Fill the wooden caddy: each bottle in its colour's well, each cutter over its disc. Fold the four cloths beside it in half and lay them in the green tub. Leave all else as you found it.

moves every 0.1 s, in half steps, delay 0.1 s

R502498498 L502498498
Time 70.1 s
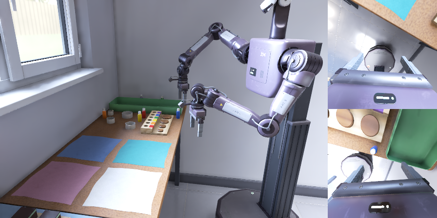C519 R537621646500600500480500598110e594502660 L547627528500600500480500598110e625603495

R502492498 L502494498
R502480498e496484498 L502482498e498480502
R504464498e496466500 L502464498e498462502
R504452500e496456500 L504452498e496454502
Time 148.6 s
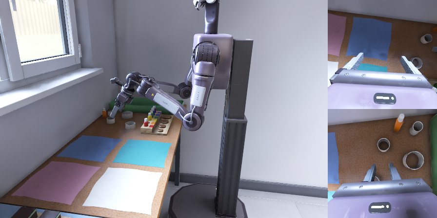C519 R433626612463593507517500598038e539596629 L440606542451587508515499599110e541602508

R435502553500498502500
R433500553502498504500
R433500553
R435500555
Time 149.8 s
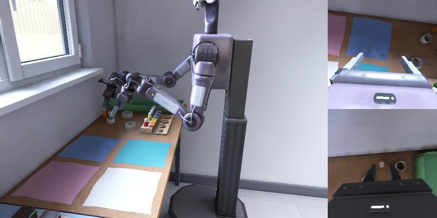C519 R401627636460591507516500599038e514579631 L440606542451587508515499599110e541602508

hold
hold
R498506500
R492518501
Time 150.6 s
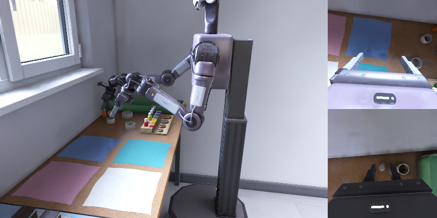C519 R399634636460591507516500599038e512575631 L440606543451587508515499599110e541602508

R504532500
R504520500
R504508500
hold
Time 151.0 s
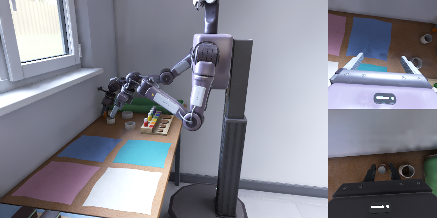C519 R398641636460591507516500599038e510573630 L440606542451587508515499599110e541602508

hold
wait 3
R506496499
hold
hold
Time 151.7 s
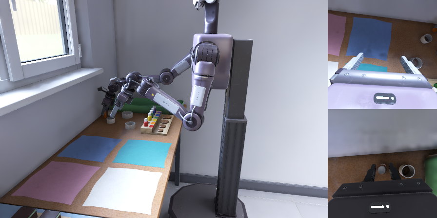C519 R398642636460591507516500599038e510574630 L440606542451587508515499599110e541602508

hold
R504496500500500500497
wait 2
R504498500
R504498500500500500497
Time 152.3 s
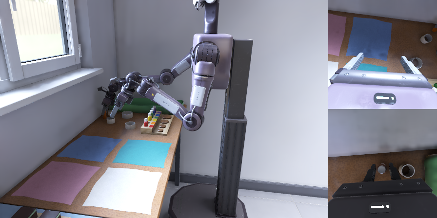C519 R399642636460591507516500599036e510574630 L440606542451587508515499599110e541602508

hold
R504496498500500500497
hold
R504498500500500500497
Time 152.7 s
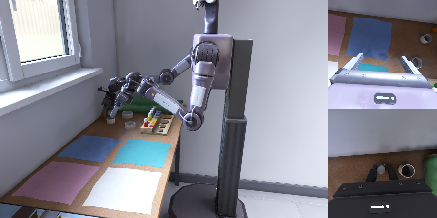C519 R399642636460591507516500599030e510574630 L440606542451587508515499599110e541602508

R504498500
R504498500500500500497
hold
R504498498500500500497
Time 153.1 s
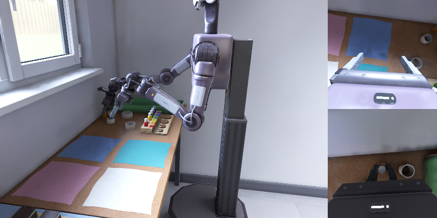C519 R399642636460591507516500599025e510574630 L440606542451587508515499599110e541602508

hold
R504498498500500500497
R504498500500500500497
hold
R504498500500500502497
hold
R504498500500500500500
hold
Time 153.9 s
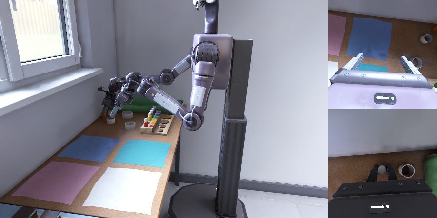C519 R399642636460591507516500599025e510574630 L440606542451587508515499599110e541602508

hold
R506476499
R510454497
R521438492
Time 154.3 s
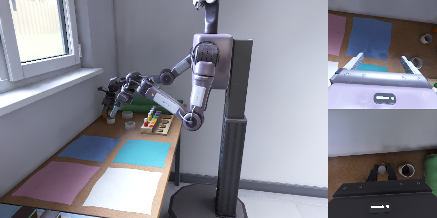C519 R399640636460591507516500599025e511575630 L440606542451587508515499599110e541602508

R534438482
R548448469
R561464459
R570482454
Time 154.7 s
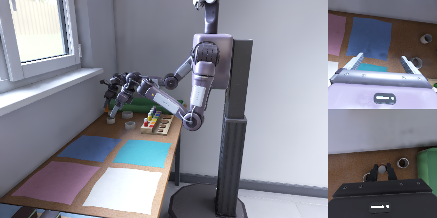C519 R404629633460591507516500599025e519583630 L440606543451587508515499599110e541602508

R572494452
R574500452
R574502454
R574502454
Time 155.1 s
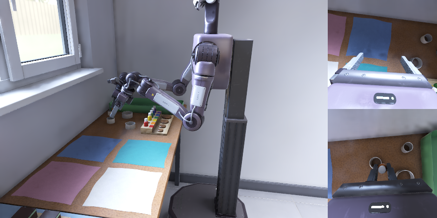C519 R421625622460591507516500599025e532593629 L440606542451587508515499599110e541602508

R574500454
R572500454
R572500454
R574500454
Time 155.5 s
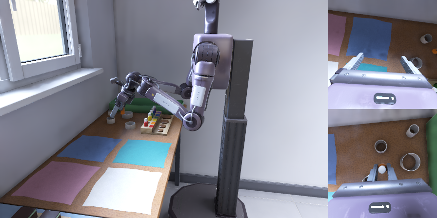C519 R437625613460591507516500599025e545598631 L440606542451587508515499599110e541602508

R572500454
R572500454
R574500456
R573502458
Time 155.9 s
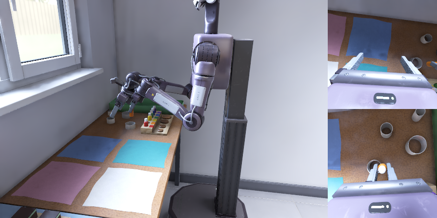C519 R453626602460591507516500599025e554600636 L440606542451587508515499599110e541602508

R575504461
R577508465
R576514473
R561516481
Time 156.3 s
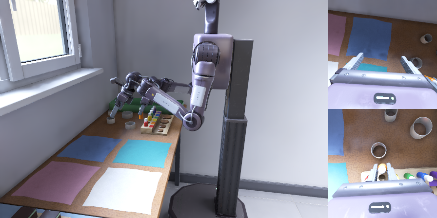C519 R470627594460591507516500599025e560599646 L440606542451587508515499599110e541602508

R542514489
R521508494
hold
hold
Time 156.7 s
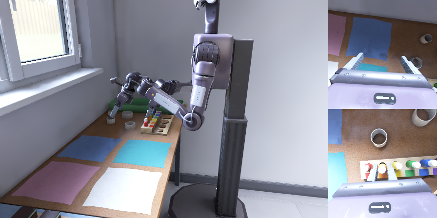C519 R479630591460591507516500599025e562597653 L440606543451587508515499599110e541602508

hold
hold
R500498500
hold
R500500500
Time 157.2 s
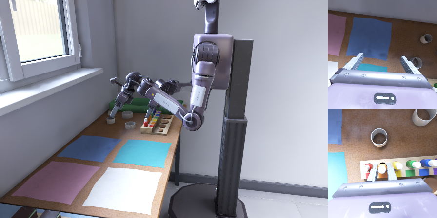C519 R479630591460591507516500599025e562597652 L440606543451587508515499599110e541602508

hold
hold
hold
R500500500
R498504500
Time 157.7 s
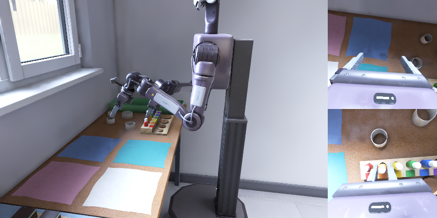C519 R479630591460591507516500599025e562597652 L440606542451587508515499599110e541602508

R498506500
R500508500
R502510500
R504510500
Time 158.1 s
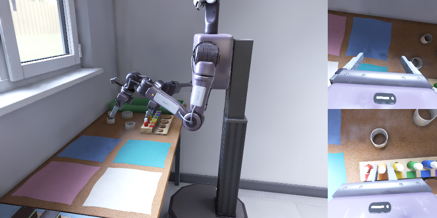C519 R478632591460591507516500599025e562597652 L440606542451587508515499599110e541602508

R502508500
R502508500
R502508498
R502508498
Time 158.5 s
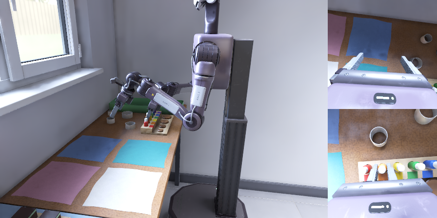C519 R478634591460591507516500599025e562597652 L440606542451587508515499599110e541602508

R502508500
R502510500
R502510500
R502508500
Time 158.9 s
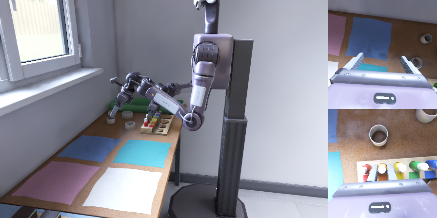C519 R478636591460591507516500599025e562597652 L440606542451587508515499599110e541602508

R502508500
R502508500
R502508500
R502498500
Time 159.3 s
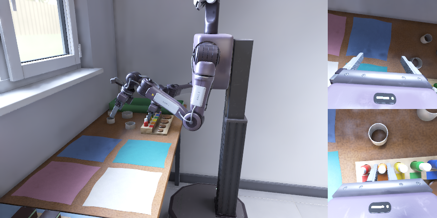C519 R478638591460591507516500599025e562597653 L440606542451587508515499599110e541602508

hold
hold
hold
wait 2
R502498498500500500511
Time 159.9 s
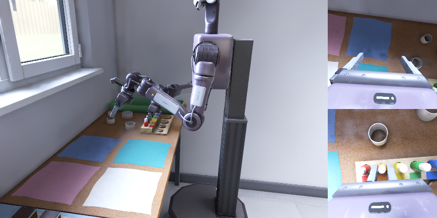C519 R478638591460591507516500599025e563597653 L440606542451587508515499599110e541602508

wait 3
R502500500
hold
hold
R500474500
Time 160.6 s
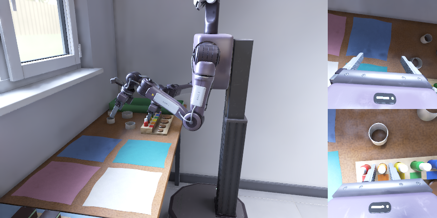C519 R478638591460591507516500599036e562597652 L440606542451587508515499599110e541602508

R500448500
R498438500
R500444500
R500466500
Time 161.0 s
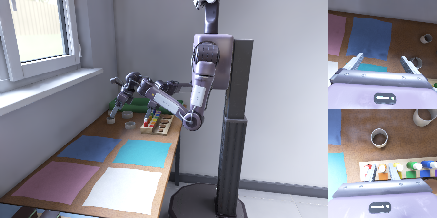C519 R478629591460591507516500599036e561597651 L440606542451587508515499599110e541602508

hold
hold
hold
R486500502500502498540
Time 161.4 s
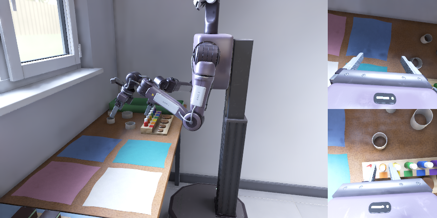C519 R478625591460591507516500599036e561597650 L440606542451587508515499599110e541602508

R465500504498504496540
R449502506499504494540
R439504509499506492540
R435508508497506490540
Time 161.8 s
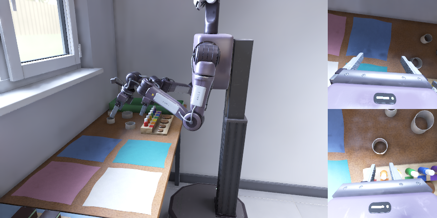C519 R469626592464593507519500598047e558599643 L440606542451587508515499599110e541602508

R437516509497506490500
R441522507497506492500
R445526508499506492500
R461526505
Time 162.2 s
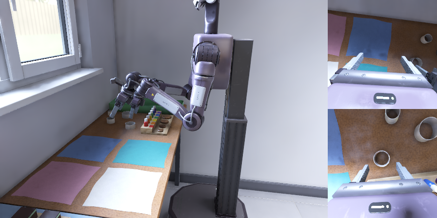C519 R455630594472596507524500597080e550600631 L440606542451587508515499599110e541602508

R479524504
R496514504
R502502502
hold
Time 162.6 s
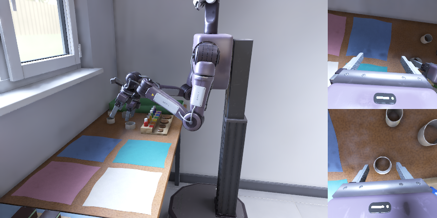C519 R450635595474596507524499597080e546599628 L440606542451587508515499599110e541602508

hold
R502508500
R502520502
R502528502
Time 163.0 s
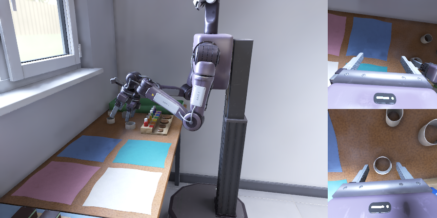C519 R450636595473596507524499597080e546599628 L440606542451587508515499599110e541602508

R502532500
R504536500
R502536500
R502528500
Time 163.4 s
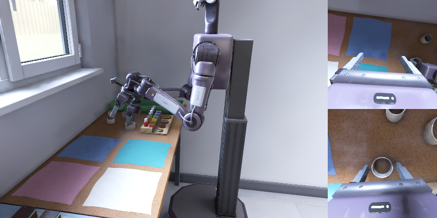C519 R450643595473596507524499597080e547599628 L440606542451587508515499599110e541602508

R502516500
R502508500
hold
hold
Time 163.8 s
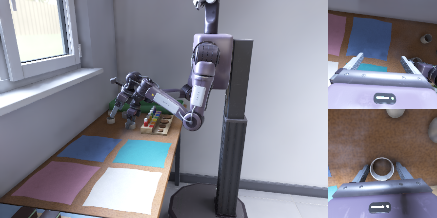C519 R450647595473596507524499597080e548600628 L440606542451587508515499599110e541602508

hold
R502498500498500500497
hold
hold
hold
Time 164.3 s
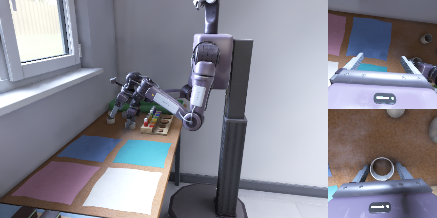C519 R450647595473596506524500597079e548600627 L440606542451587508515499599110e541602508

R502498500500500500497
hold
R502498500500500500497
hold
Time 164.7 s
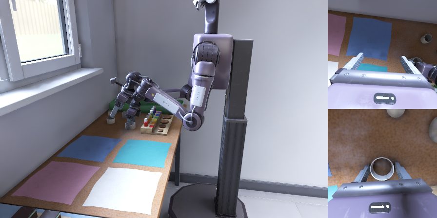C519 R450647595474596506524500597071e548600627 L440606542451587508515499599110e541602508

R502498500500500500497
hold
R502498500500500502497
hold
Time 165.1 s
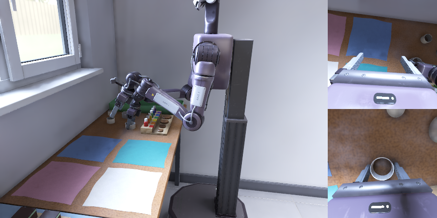C519 R450647595474596506524500597065e548600627 L440606542451587508515499599110e541602508

R502500502500500500497
hold
R502500500500500500497
hold
R502500500500500500497
R502500500500500500497
hold
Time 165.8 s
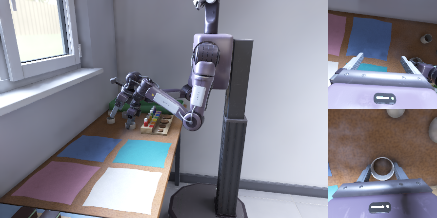C519 R450647595473596506524500597063e548600627 L440606542451587508515499599110e541602508

R502500500500500500497
hold
R502488500
R504470500
R504446500
R506430501
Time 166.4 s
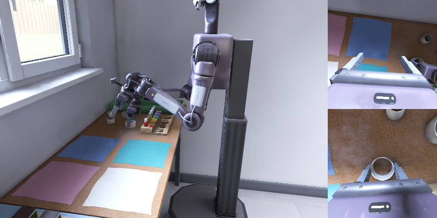C519 R451643595473596506524500597063e548600627 L440606542451587508515499599110e541602508

R516426502502502500500
R530432506502506500500
R545444511500510500500
R556454517498512500500
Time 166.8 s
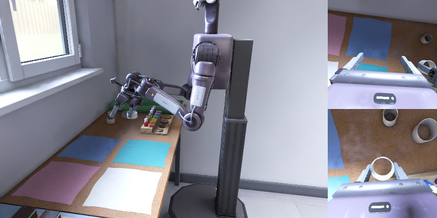C519 R455628595473596508527500596063e547599630 L440606542451587508515499599110e541602508

R566466520500512500500
R574486521500510498500
R578498523500506498500
R578500523500506500500
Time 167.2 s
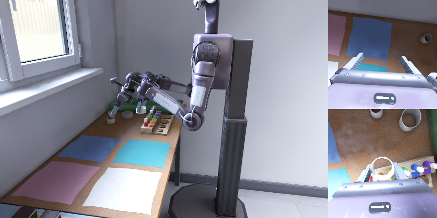C519 R470622600474596509535500594063e555600637 L440606542451587508515499599110e541602508

R578500523500506500500
R576500523500504500500
R576500523500506500500
R576500521500506498500
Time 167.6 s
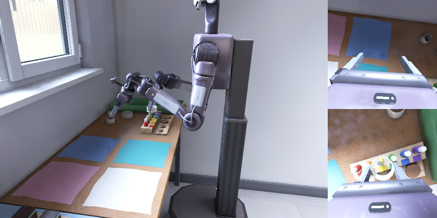C519 R487622605474596510538501592063e569599648 L440606543451587508515499599110e541602508

R572512519500504498500
R565534516
R553552510
R538564506
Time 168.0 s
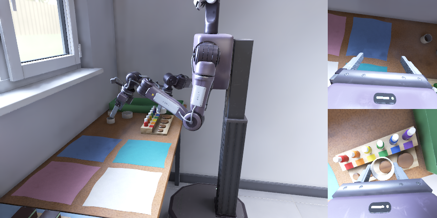C519 R501627609475596511541500591063e582593658 L440606543451587508515499599110e541602508

R520562502
R510548499
R504528498
R502510498
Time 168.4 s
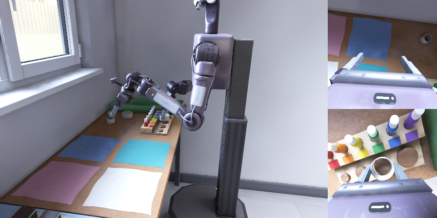C519 R505639610475596511541500591063e587589663 L440606543451587508515499599110e541602508

hold
hold
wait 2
R502502498
R500506496
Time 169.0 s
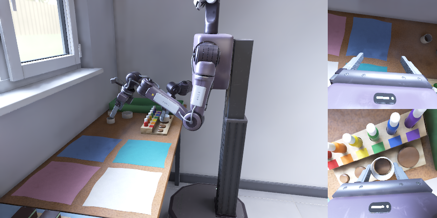C519 R505640610475596511541500591063e587590663 L440606543451587508515499599110e541602508

R500508496
R502508498
R502508500
R502508500
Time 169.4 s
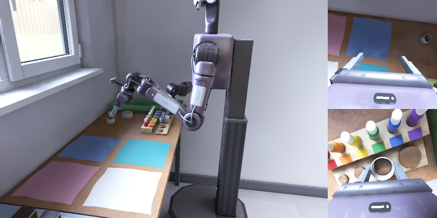C519 R505642610475596511541500591063e587590662 L440606543451587508515499599110e541602508

R502508498
R502510498
R502510498
R502498498
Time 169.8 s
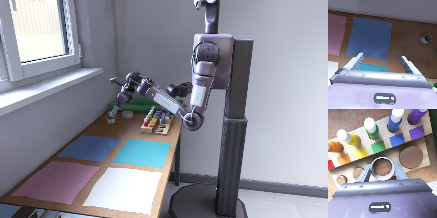C519 R505644610475596511541500591063e587590662 L440606543451587508515499599110e541602508

hold
hold
hold
hold
hold
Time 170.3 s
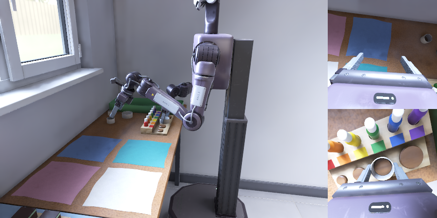C519 R505644610475596511541500591063e587590662 L440606543451587508515499599110e541602508

R502500500500500500509
hold
hold
hold
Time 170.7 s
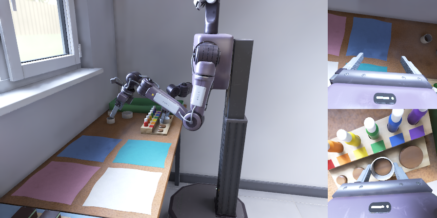C519 R505644610475596511541500591063e587590662 L440606543451587508515499599110e541602508

hold
hold
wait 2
R500470498
R500444498
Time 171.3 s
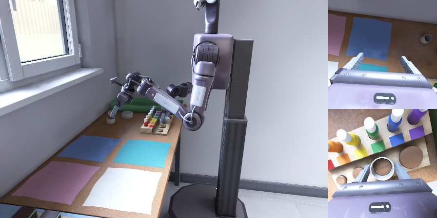C519 R505643610475596511541500591072e587590662 L440606543451587508515499599110e541602508

R502458500
hold
hold
hold
hold
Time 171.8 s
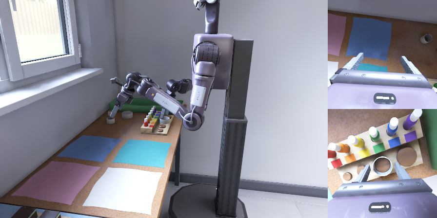C519 R505636610475596511541500591072e587590663 L440606543451587508515499599110e541602508

R489480505502500502520
R477460511
R461452520502500504500
R449454526
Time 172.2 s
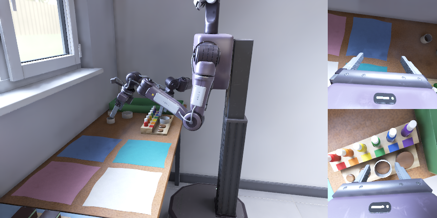C519 R501631612474596512541500591077e585591662 L440606543451587508515499599110e541602508

R435470535502500502500
R427488540
R422494543502500502500
R420496543
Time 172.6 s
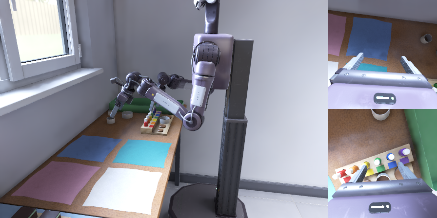C519 R486626620473595512541500591092e581597651 L440606543451587508515499599110e541602508

R423498541
R425502541502502502500
R425510541
R425518541
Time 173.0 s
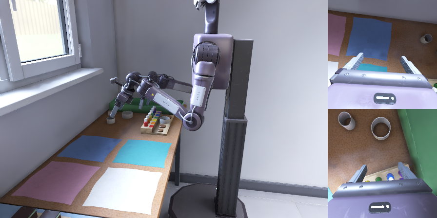C519 R468626629472595513541500591092e570601641 L440606543451587508515499599110e541602508

R427522540
R427522540
R427520542
R429520540
